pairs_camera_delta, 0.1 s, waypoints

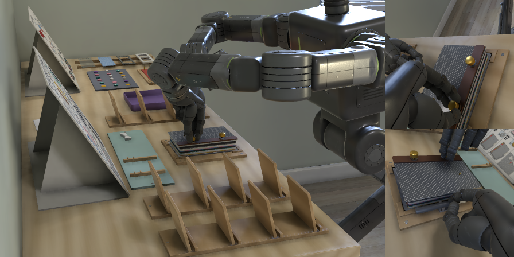R 21 -8 1579, 27 95 16, -46 27 -85, 0, tips 32 78 94, 29 110 122, 5 40 64, -10 37 59, -22 38 55. L -1 19 1401, 0 94 33, -42 30 -86, 7, tips 14 -35 124, 24 -57 126, 6 -57 125, -10 -42 56, -22 -42 51. Base. Camera 531, 0 -94 -33

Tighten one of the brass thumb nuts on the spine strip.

R: position x=+1 y=+3 z=+2 rotation rx=+1.2 ry=+0.2 rz=-0.2 thumb thumb_x=+0 thumb_y=+0 thumb_z=+0 index index_x=-3 index_y=-6 index_z=+2 middle middle_x=+0 middle_y=+0 middle_z=+0 ring ring_x=+0 ring_y=+0 ring_z=+1 little little_x=+0 little_y=+0 little_z=+0 | L: position x=+0 y=-1 z=+0 rotation rx=-0.1 ry=+37.5 rz=+12.6 grip=-7 thumb thumb_x=+1 thumb_y=-12 thumb_z=-4 index index_x=-2 index_y=+8 index_z=-3 middle middle_x=+1 middle_y=+6 middle_z=-2 ring ring_x=+1 ring_y=+0 ring_z=+0 little little_x=+0 little_y=+0 little_z=+0 | base forward=+0 left=+0 turn_left=+0.0
